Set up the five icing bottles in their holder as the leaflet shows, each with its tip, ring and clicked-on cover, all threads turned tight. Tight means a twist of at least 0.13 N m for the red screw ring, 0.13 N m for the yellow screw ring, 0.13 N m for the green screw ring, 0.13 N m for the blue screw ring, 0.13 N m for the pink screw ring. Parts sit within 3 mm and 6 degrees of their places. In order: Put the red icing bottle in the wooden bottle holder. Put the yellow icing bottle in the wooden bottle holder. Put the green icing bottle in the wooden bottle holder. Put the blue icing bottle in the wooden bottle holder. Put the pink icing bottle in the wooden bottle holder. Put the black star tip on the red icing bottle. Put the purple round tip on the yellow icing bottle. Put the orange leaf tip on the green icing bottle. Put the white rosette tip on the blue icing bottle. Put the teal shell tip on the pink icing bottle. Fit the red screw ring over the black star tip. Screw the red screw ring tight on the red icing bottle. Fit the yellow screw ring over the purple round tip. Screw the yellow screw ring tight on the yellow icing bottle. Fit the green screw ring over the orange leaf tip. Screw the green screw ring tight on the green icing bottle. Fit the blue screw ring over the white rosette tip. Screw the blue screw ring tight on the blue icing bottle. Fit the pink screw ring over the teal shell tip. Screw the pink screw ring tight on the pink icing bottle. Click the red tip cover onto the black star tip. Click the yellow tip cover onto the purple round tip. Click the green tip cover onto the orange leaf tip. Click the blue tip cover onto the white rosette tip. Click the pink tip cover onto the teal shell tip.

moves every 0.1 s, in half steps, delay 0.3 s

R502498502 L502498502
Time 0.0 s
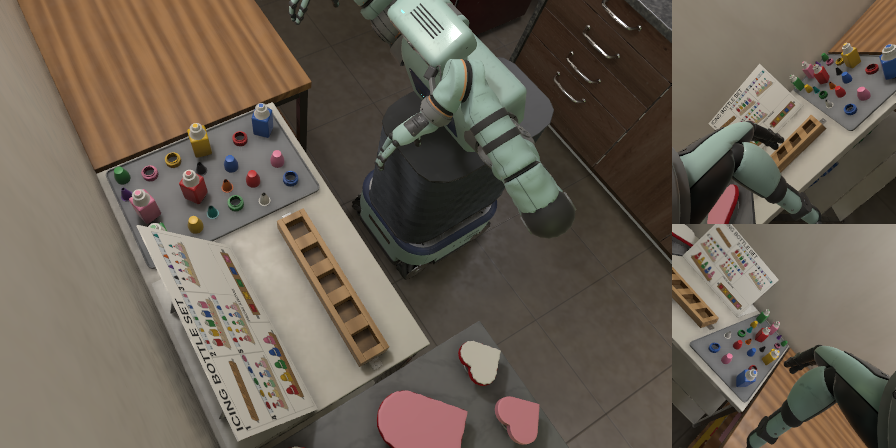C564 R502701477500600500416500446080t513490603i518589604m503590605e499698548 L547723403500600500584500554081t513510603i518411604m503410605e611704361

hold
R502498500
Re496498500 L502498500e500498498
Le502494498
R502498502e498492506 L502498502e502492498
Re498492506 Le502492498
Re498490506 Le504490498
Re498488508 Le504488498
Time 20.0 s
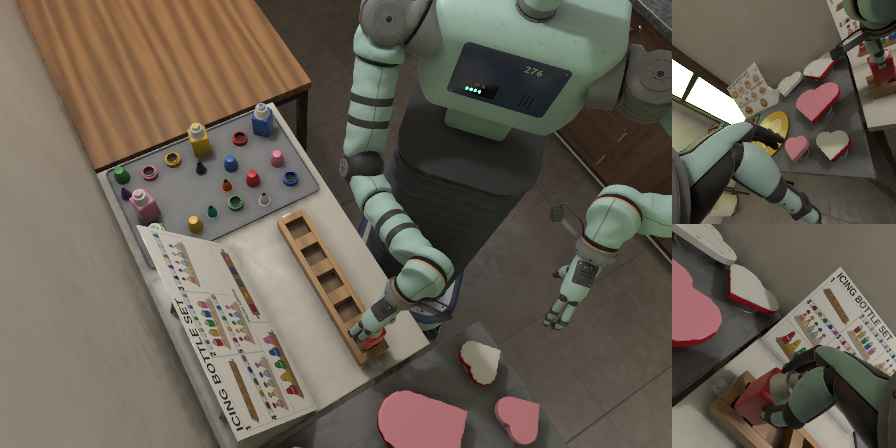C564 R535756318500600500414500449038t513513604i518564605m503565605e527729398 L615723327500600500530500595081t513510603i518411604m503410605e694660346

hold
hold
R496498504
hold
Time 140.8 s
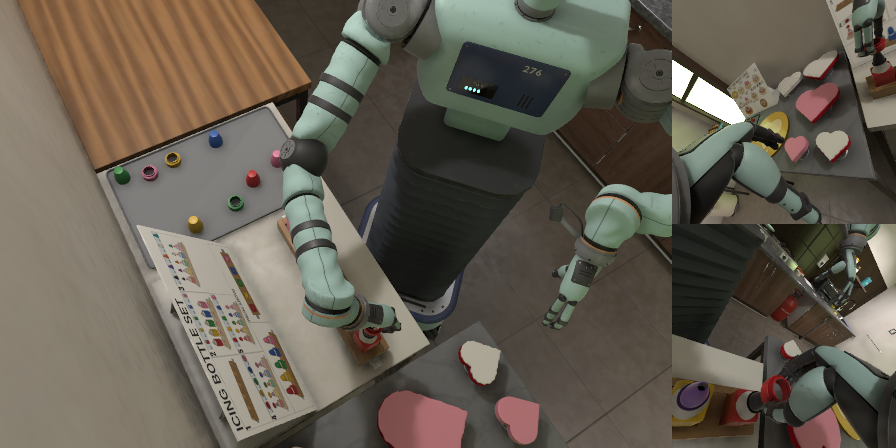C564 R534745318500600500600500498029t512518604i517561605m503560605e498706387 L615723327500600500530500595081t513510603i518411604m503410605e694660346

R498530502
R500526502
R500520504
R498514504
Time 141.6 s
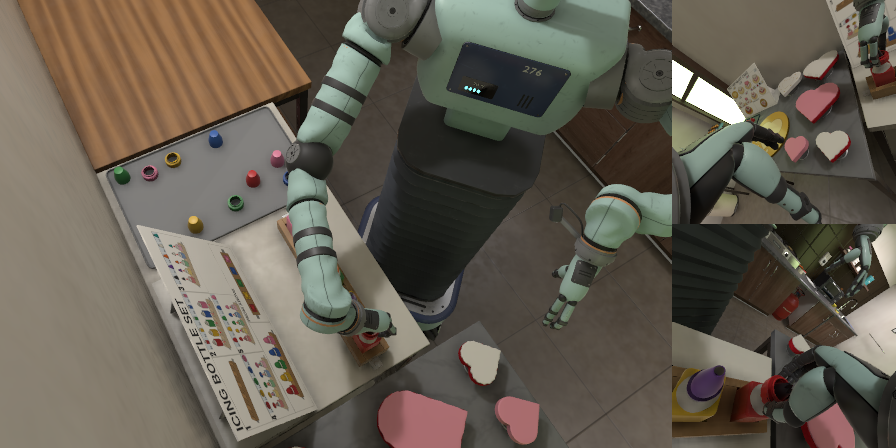C564 R533755319500600500600500498029t513518604i517561605m503560605e501709388 L615723327500600500530500595081t513510603i518411604m503410605e694660346

hold
R500500502
R500502502500506500500
R500500504500544502500
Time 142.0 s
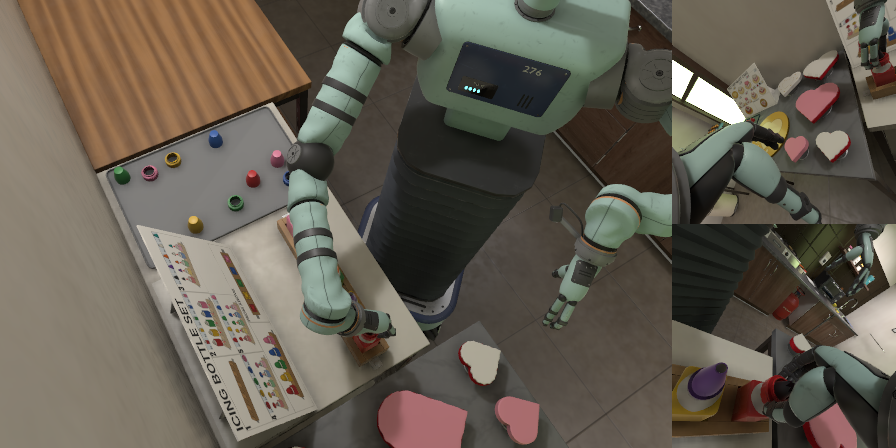C564 R533756318500600500600500498029t513518604i517561605m503560605e501709388 L615723327500600500530500595081t513510603i518411604m503410605e694660346

R498500504500586502500
R498500504500604500500t502529490m501491498e470548572
R498500504498608498500
R498500502498608500500e503544554
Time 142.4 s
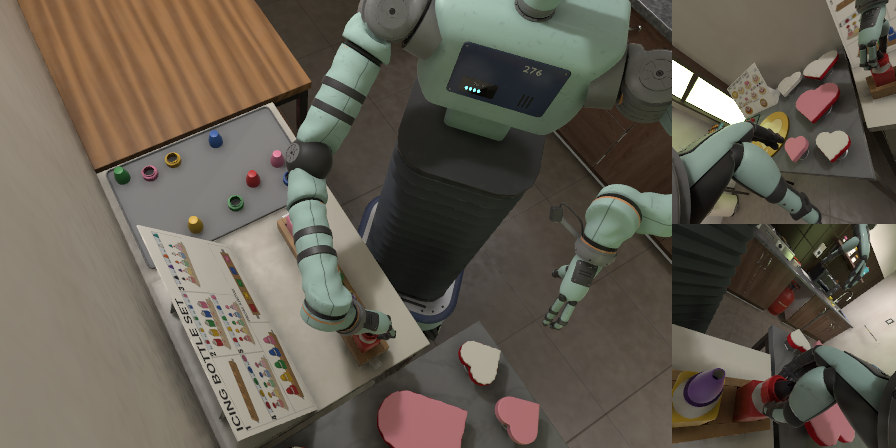C564 R534756318499600500599501483029t513518604i517561605m503560605e499712391 L615723327500600500530500595081t513510603i518411604m503410605e694660346

R500502502500608500500
R500502502498608500500
R500500502498608500500e575548513
R500500500500608500500
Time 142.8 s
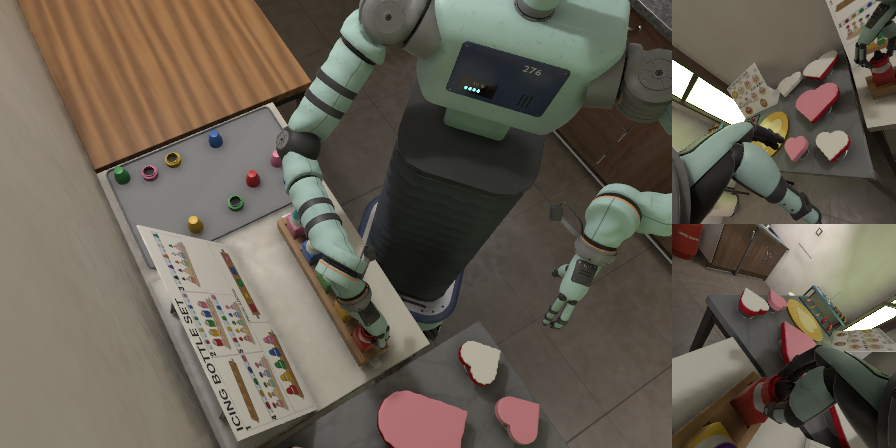C564 R534756319499600501556501417030t511519604i517561605m504561605e495721404 L615723327500600500530500595081t513510603i518411604m503410605e694660346

R500502502500608502500e577516477
R498502502500610504500e554492459
R498500500500610502500e567486452
R496500500500608502500e595486454
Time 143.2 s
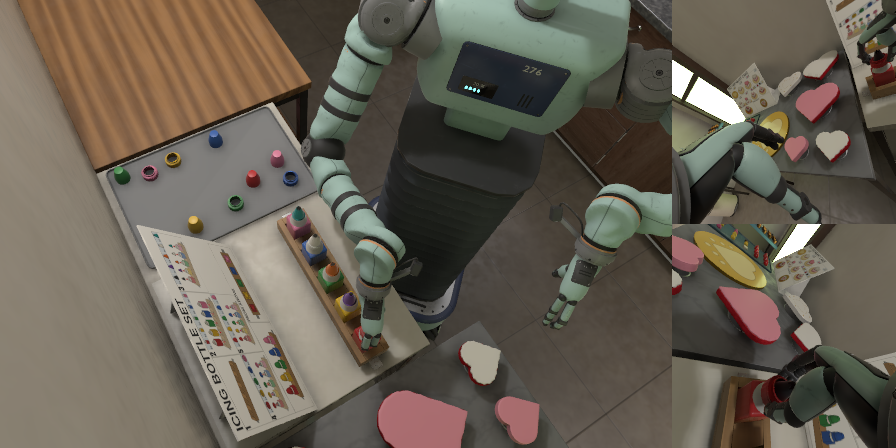C564 R534756318501600501478501402030t511518604i517561605m504561605e511731407 L615723327500600500530500595081t513510603i518411604m503410605e694660346

R498500502500600502500e593476454
R500500504500562502500
Rt505529490i500480494
R498500504500504502500
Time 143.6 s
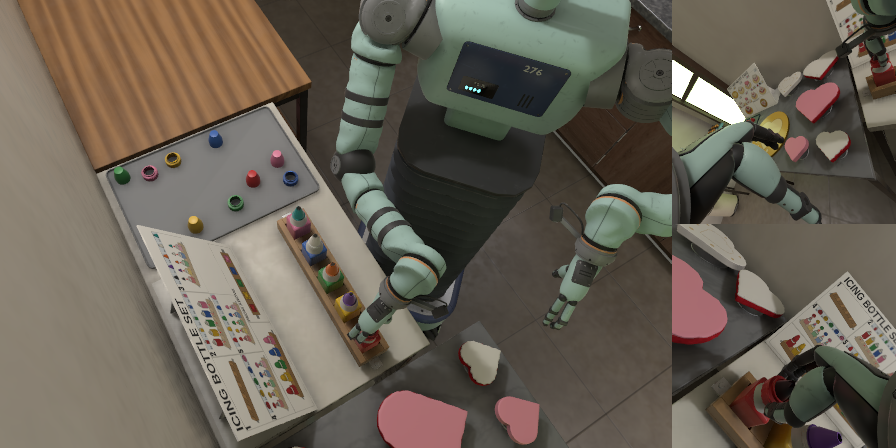C564 R533756318502600500413501450029t511518604i517561605m504561605e526729398 L615723327500600500530500595081t513510603i518411604m503410605e694660346

hold
R498500502
Rt504522494i499485496m500493498
Rt501508498i500495499m500497499
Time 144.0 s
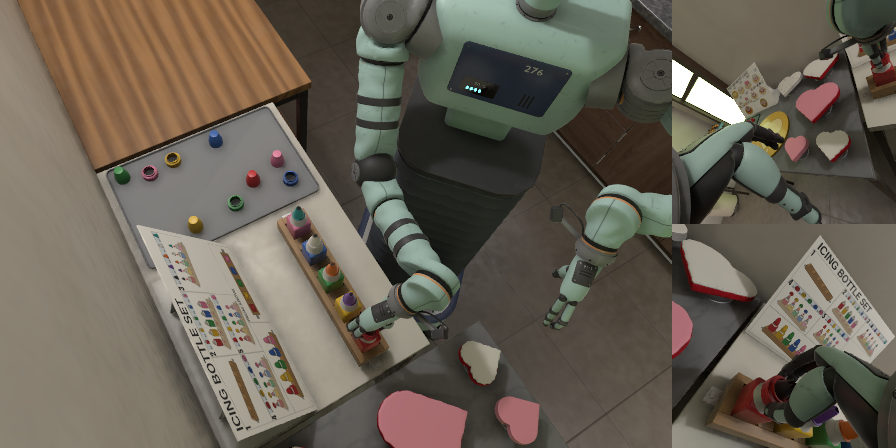C564 R534756318500600500403500476029t511518604i518561605m504561605e534726395 L615723327500600500530500595081t513510603i518411604m503410605e694660346

Rt500499500i500501500m500501500
Rt500499500i500501500m500501500
Rt500499500i500502500m500502500
Rt500499500i500502500m500503500
Rt501494500i500506500m500506500
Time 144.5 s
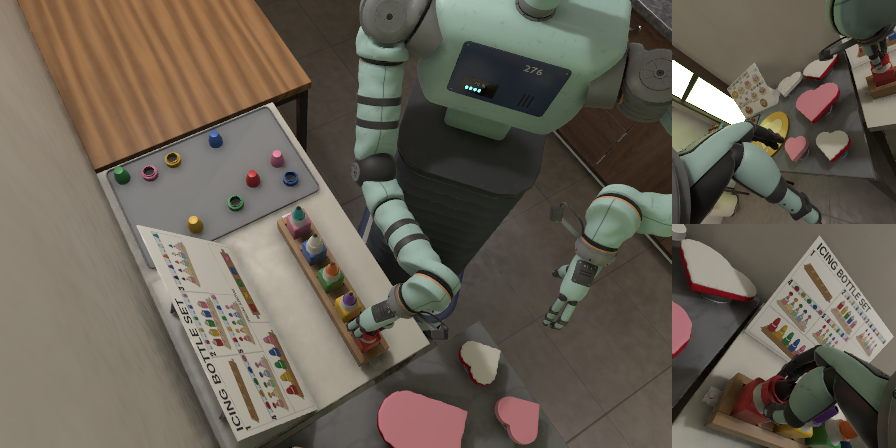C564 R534756318500600500403500476032t511517604i518562605m504561605e534726394 L615723327500600500530500595081t513510603i518411604m503410605e694660346

Rt501493500
Rt501495500i500503500
Rt501499500
R498496502500494500500e484498497
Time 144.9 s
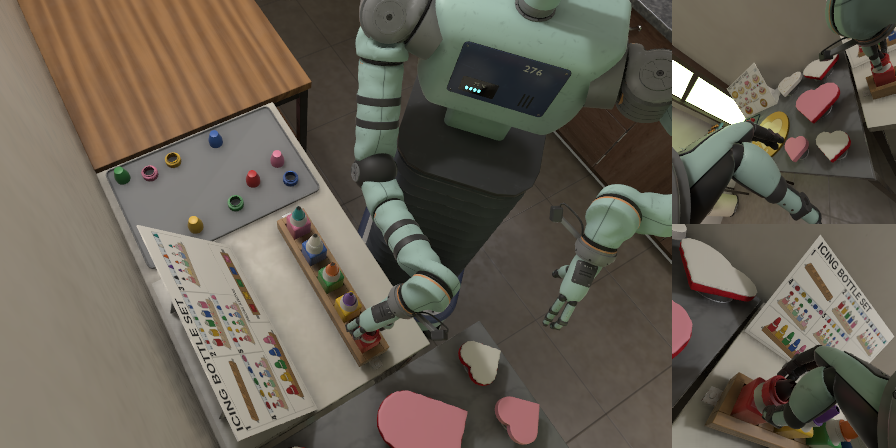C564 R534757318500600500403500476038t511514604i518565605m504565605e534726394 L615723327500600500530500595081t513510603i518411604m503410605e694660346

R498494500500460500500e432500504
R498494502500424500500
R498498506502408498500
R500498504502404498500
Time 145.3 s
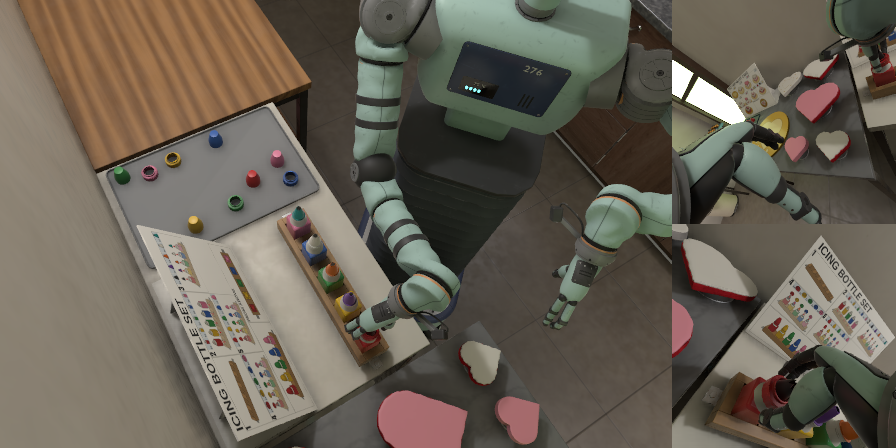C564 R534757318500600500403500474045t512510604i518568605m504568605e532726394 L615723327500600500530500595081t513510603i518411604m503410605e694660346

R500496504500404498500
R500496504500404498500
R500496504500404498500
R498494502500404496500
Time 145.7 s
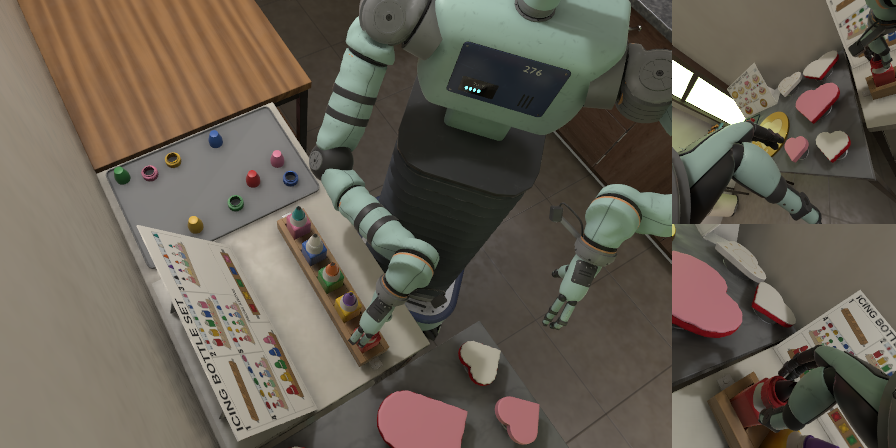C564 R534756318499600501438500421045t512510604i518568605m504568605e509725399 L614723327500600500530500595081t513510603i518411604m503410605e694660346

R498496502502404496500
R498494502500406498500
R496494502500406498500
R496494500500406498500
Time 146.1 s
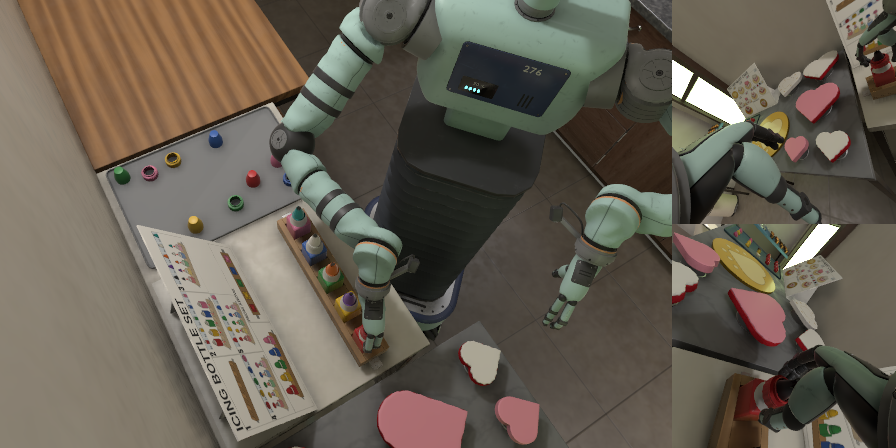C564 R534757319499600501507501400045t513510604i518568605m504568605e490715402 L615723327500600500530500595081t513510603i518411604m503410605e694660346

R498494500500404496500e520482463
R500494500500410496500
R502494500500444498500
R502494500
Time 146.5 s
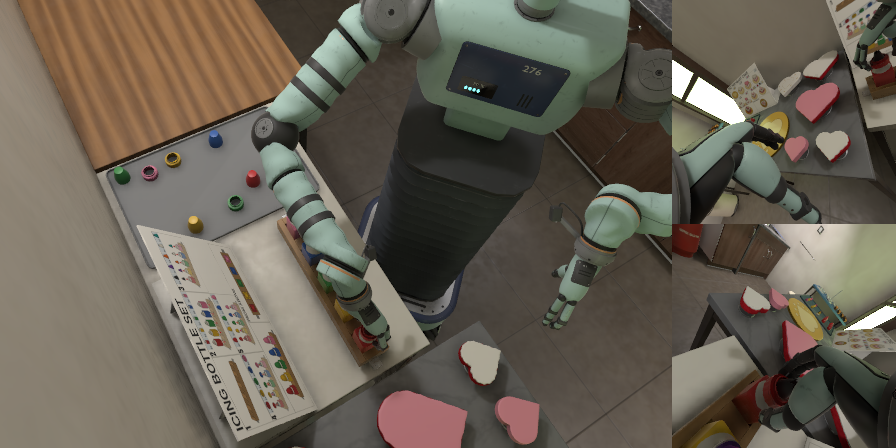C564 R533757319498600501571502429045t513510604i518568605m504568605e484705399 L614723327500600500530500595081t513510603i518411604m503410605e694660346

hold
hold
hold
hold
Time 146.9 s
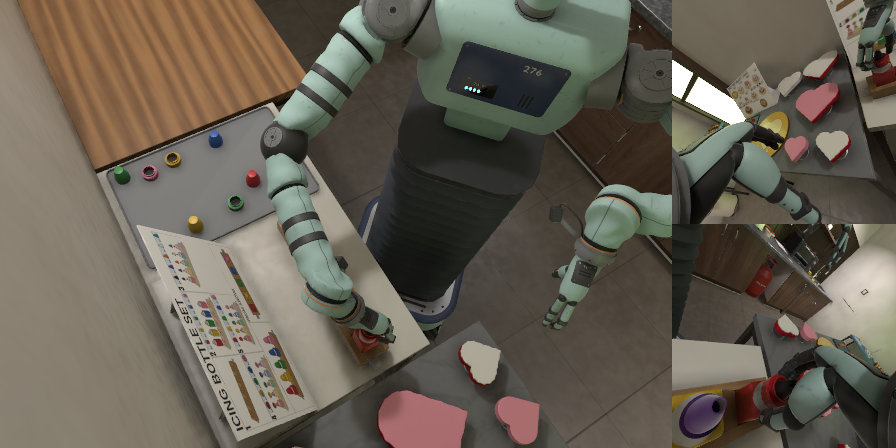C564 R533756319499600500594501466045t513510604i518568605m504568605e489704393 L615723327500600500530500595081t513510603i518411604m503410605e694660346

hold
Rt500506500i500494500m500494500
Rt500512500i500489500m500489500
Rt500503500i500496500m500496500
Rt501508499i500496499m500499499
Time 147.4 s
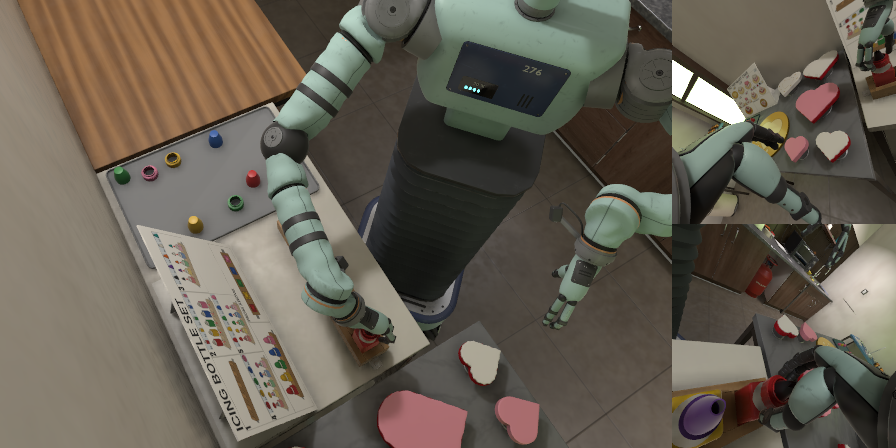C564 R533756319499600500594501465045t513510604i518568605m504568605e489704393 L614723327500600500530500595081t513510603i518411604m503410605e694660346

Rt502518495i499490497m500496498
Rt503528491i499482495m500492497
R500498502500522500500t502527491m500491497
R500498504500560500500t501520495i499485497m500492498
R498500504500584500500t501518495i499486497
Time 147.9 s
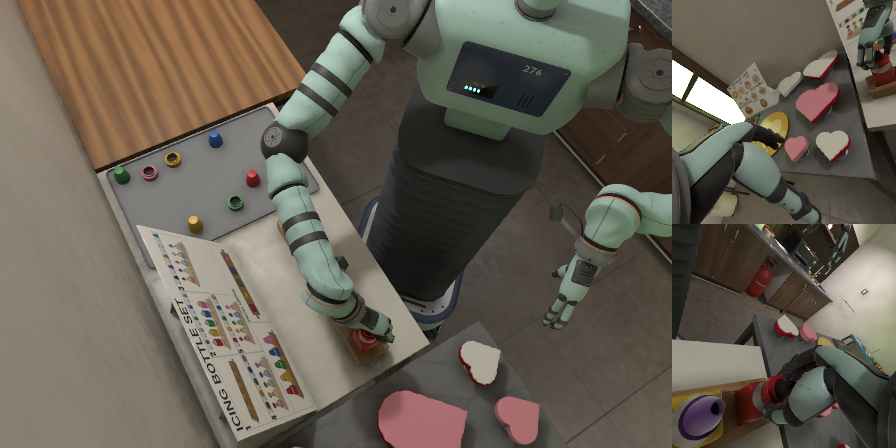C564 R533756319499600500594501465032t513518604i518562605m504562605e489704393 L615723327500600500530500595081t513510603i518411604m503410605e694660346

R500502504498592500500t502522494i499484496m500491498e482516533
R500502504498592500500t503525492i499483495
R500502502500592500500t504528490i499481494m501490497
R500504502500594500500t504527491m501489497
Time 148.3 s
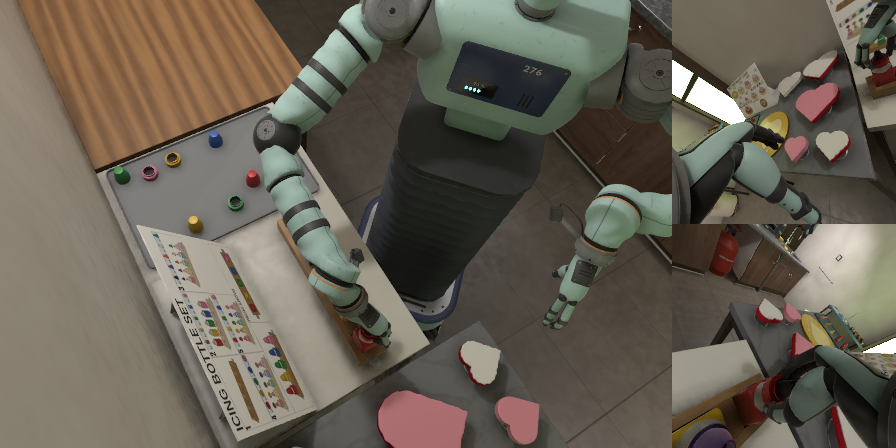C564 R534756319499600501574501432030t512519604i518561605m503562605e484704398 L615723327500600500530500595081t513510603i518411604m503410605e694660346

R500502502498594502500
R500502502500594502500
R500502502500594502500
R500502502500594502500
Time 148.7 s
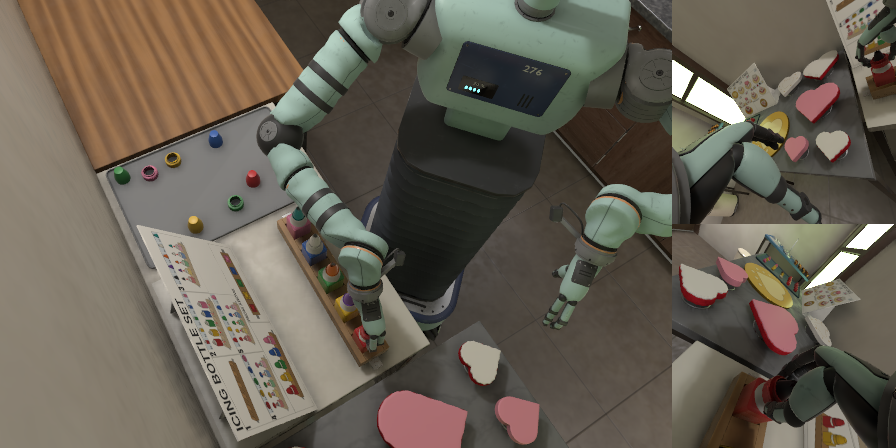C564 R534757319501600501512501401030t512519604i518561605m503562605e487711402 L615723327500600500530500595081t513510603i518411604m503410605e694660346

R500502502500594502500
R500502502502594502500
R500502502502594502500
R500502504502572504500
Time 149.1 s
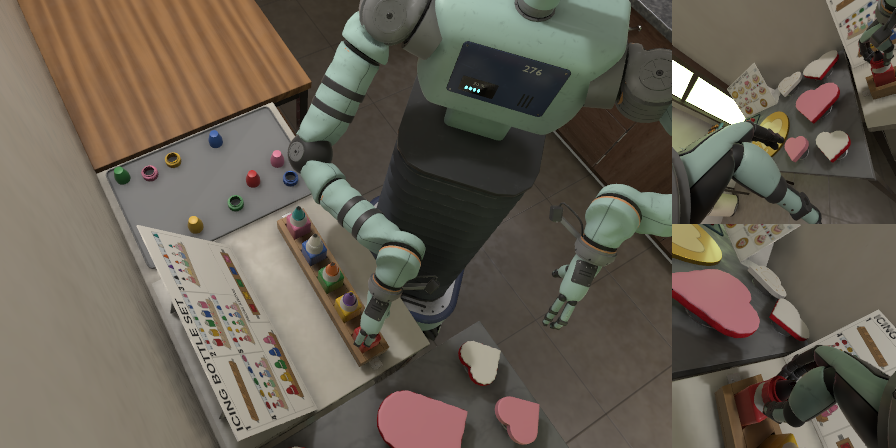C564 R534757318502600500443501418030t512519604i517561605m503561605e503722399 L615723327500600500530500595081t513510603i518411604m503410605e694660346

R502502506502534504500
hold
hold
hold
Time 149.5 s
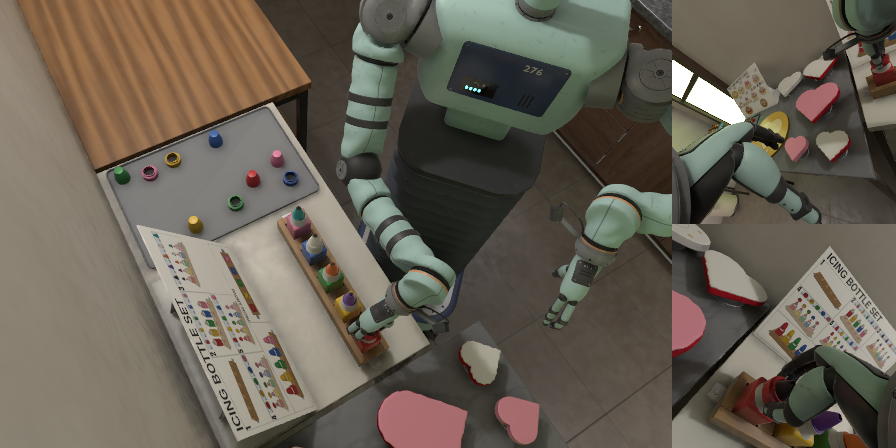C564 R534757318501600500405501469030t512518604i517561605m503561605e528726394 L615723327500600500530500595081t513510603i518411604m503410605e694660346

R500502504t501515497i500491498m500495499
Rt499500500i500499500m500499500
Rt500499500i500501500m500501500
Rt500499500i500501500m500501500
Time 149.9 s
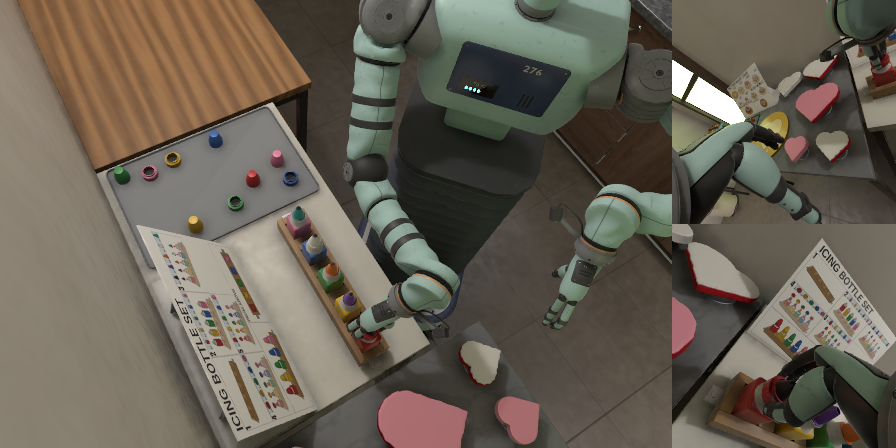C564 R534757318500600499404500473030t513518604i517561605m503561605e530726394 L614723327500600500530500595081t513510603i518411604m503410605e694660346

Rt500499500i500502500m500502500
Rt500498500i500502500m500503500
Rt500492500i500507500m500507500
Rt501494500i500507500m500505500
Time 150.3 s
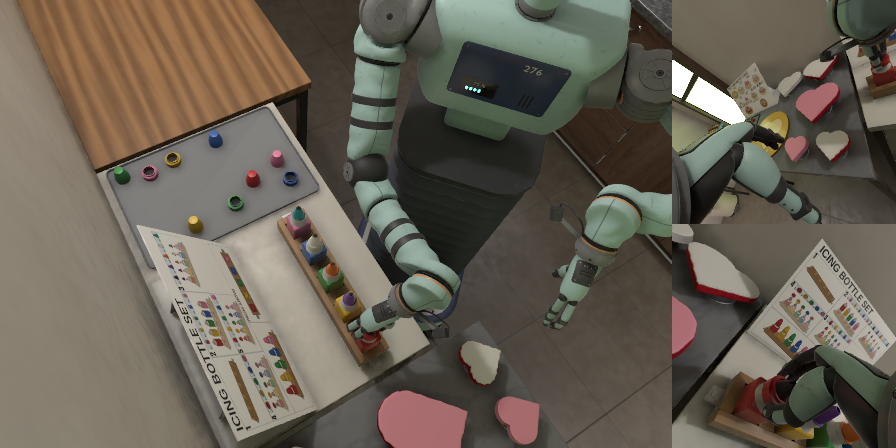C564 R534757318500600499404500473034t512516604i518563605m503563605e530726394 L615723327500600500530500595081t513510603i518411604m503410605e694660346

Ri500504500m500502500
Ri500499500
R498496502500478500500t500501500
R498494500500440500500t500501500e419500515
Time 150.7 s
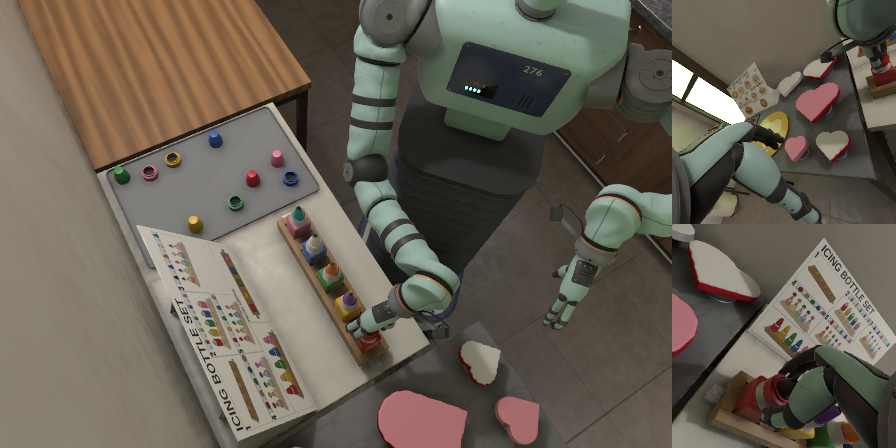C564 R534757318500600500404500473045t512511604i518569605m503569605e530726394 L615723327500600500530500595081t513510603i518411604m503410605e694660346

R496494502500414500500
R496496504500406498500
R498496504500404498500
R500496504502404498500e395450514
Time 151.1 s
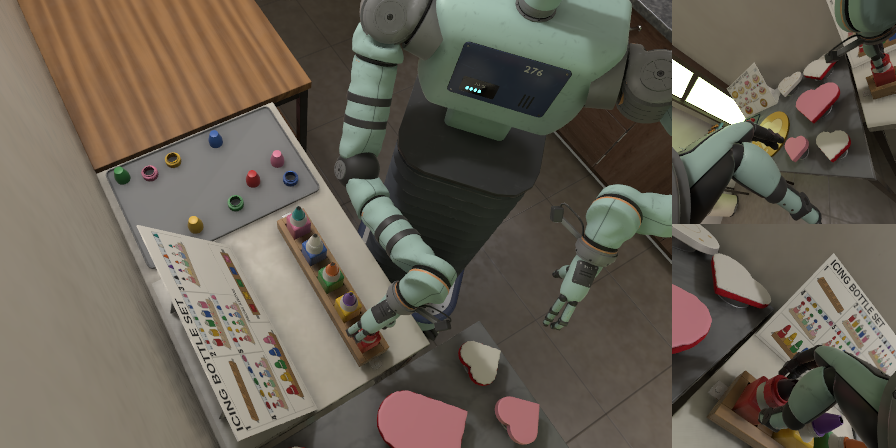C564 R534757318500600500412500453045t513511604i518568605m503568605e522726395 L615723327500600500530500595081t513510603i518411604m503410605e694660346

R500496504502404498500
R498496504502404498500
R498496504500404496500
R498494502500404496500
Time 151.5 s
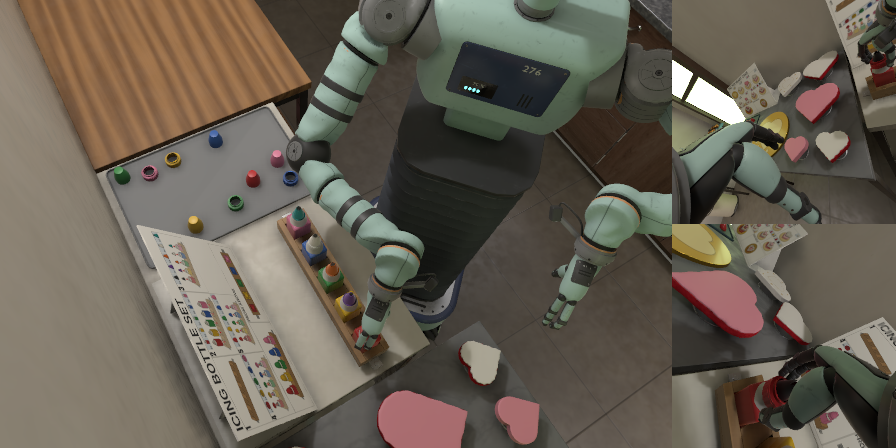C564 R534757318499600501465500406045t513511604i518568605m503568605e497719400 L614723327500600500530500595081t513510603i518411604m503410605e694660346

R496494502500404498500
R496494500500406498500
R498494500500406498500
R498494500502404498500e538496458
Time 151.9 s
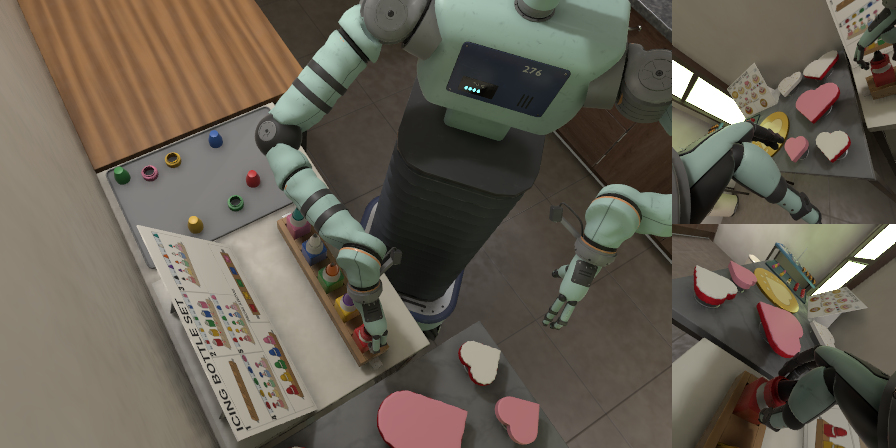C564 R534757319499600501537501407045t513511604i518568605m503568605e484708401 L614723327500600500530500595081t513510603i518411604m503410605e694660346

R500494500500426496500
R504494502500464496500
hold
hold
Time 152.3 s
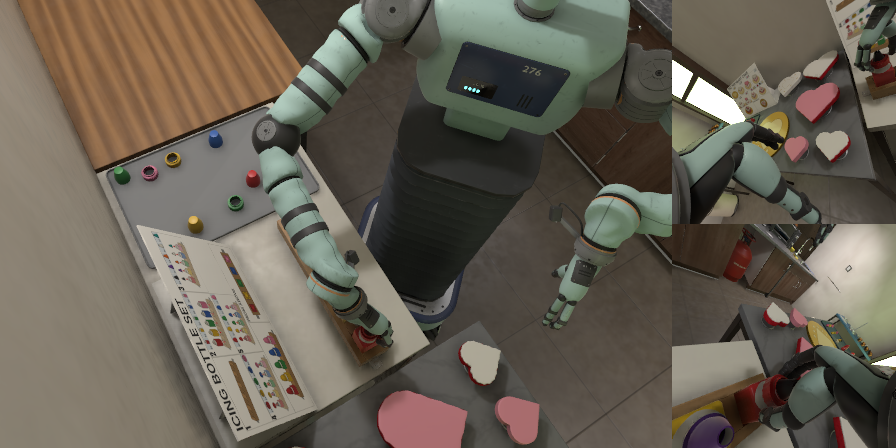C564 R533757319498600500589502455045t513511604i518568605m503568605e486702394 L614723327500600500530500595081t513510603i518411604m503410605e694660346

hold
hold
hold
hold
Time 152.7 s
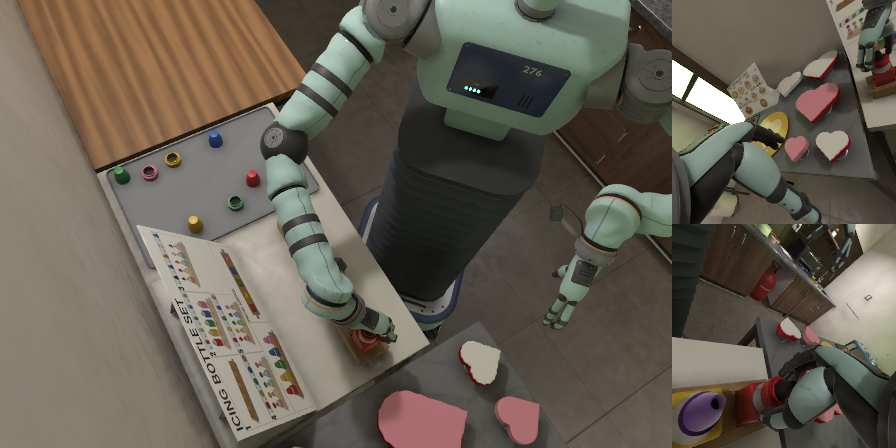C564 R534756319500600500595500470045t513511604i518568605m503568605e489702392 L615723327500600500530500595081t513510603i518411604m503410605e694660346

Rt500505500i500494500m500495500
Rt500511500i500489500m500489500
Rt500511500i500489500m500488500
Rt500506499i500497500m500499500
Rt501517496i499492498m501498498
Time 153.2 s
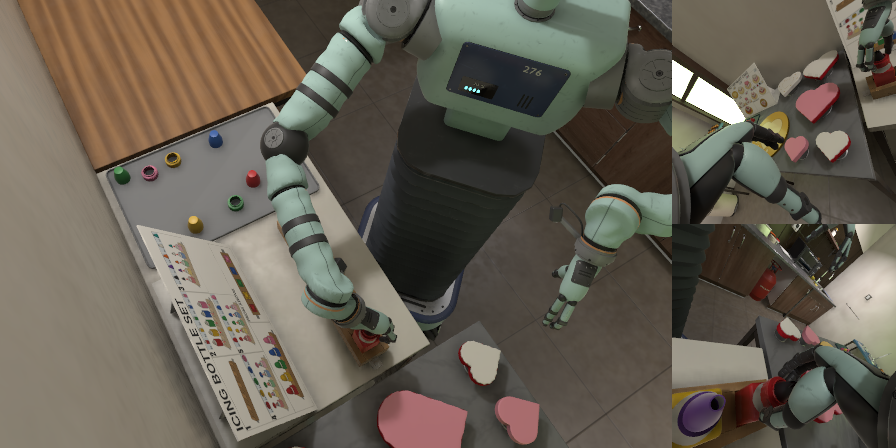C564 R534756319500600500595500470039t513513605i518565605m503566605e489702391 L615723327500600500530500595081t513510603i518411604m503410605e694660346

Rt502527491i499486496m501495497
R498498502500522500500t502527491i499483495m501492497
R498500502500562502500t503528490i499480494m500488497
R498502502500586502500
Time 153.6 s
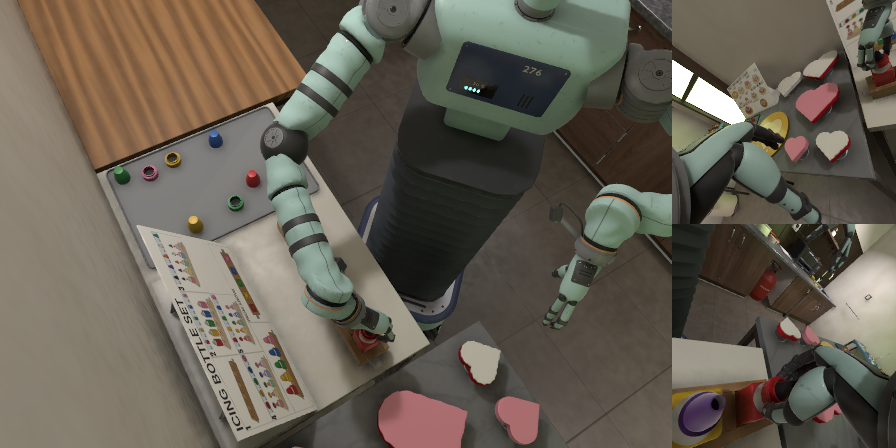C564 R534756319500600500595500470031t513518604i518561605m503562605e489702392 L614723327500600500530500595081t513510603i518411604m503410605e694660346

R500502504498594500500
R500504502498596500500
R500504500500594498500
R500504500500596500500
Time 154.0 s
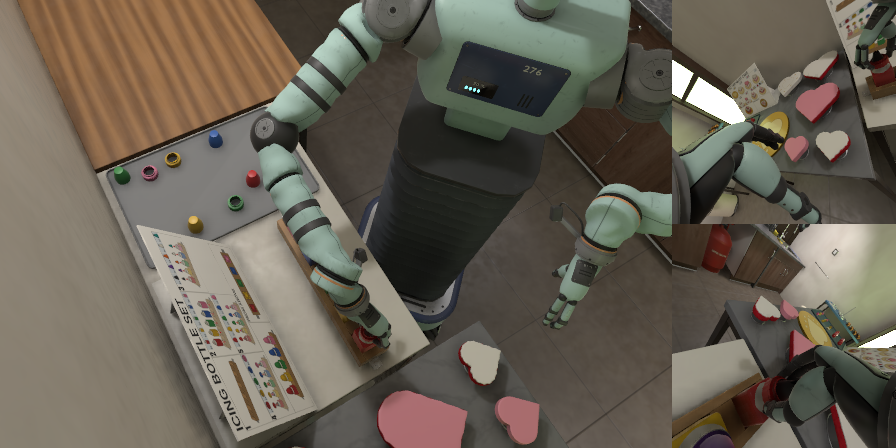C564 R534757319499600501570502429029t513519604i517561605m503561605e484702396 L615723327500600500530500595081t513510603i518411604m503410605e694660346

R500504500500596502500
R498502500500596502500
R498502500500598502500
R498504500500598502500
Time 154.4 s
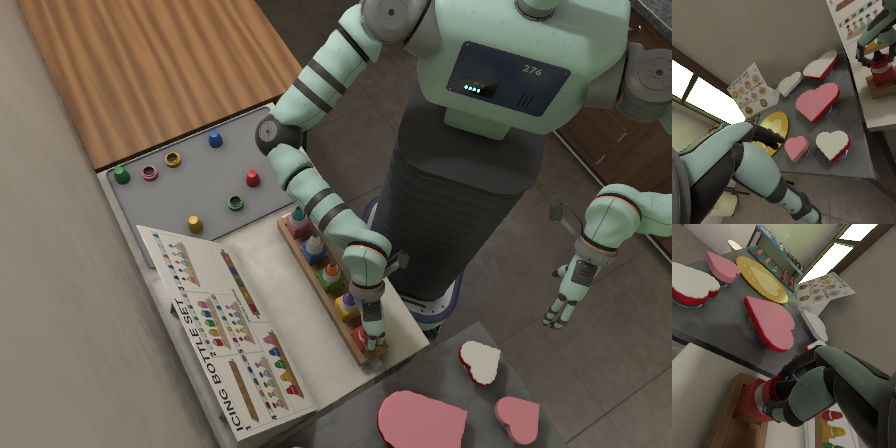C564 R534757318501600501505501400029t513519604i517560605m503561605e485708400 L615723327500600500530500595081t513510603i518411604m503410605e694660346

R498504502500596502500
R498502502500596502500
R498502502500596502500
R498504504502574504500
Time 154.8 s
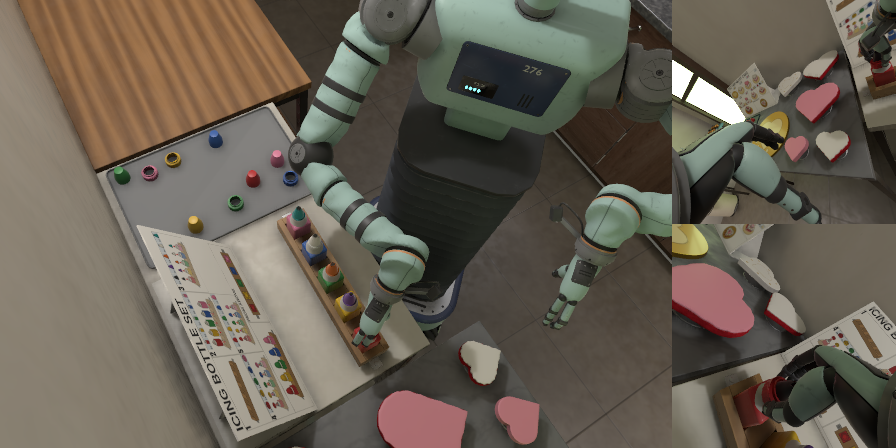C564 R534757318502600500436501423029t513518604i517560605m503560605e501719397 L615723327500600500530500595081t513510603i518411604m503410605e694660346

R500504506502534504500
Rt502529490m501491497
R498502504
hold
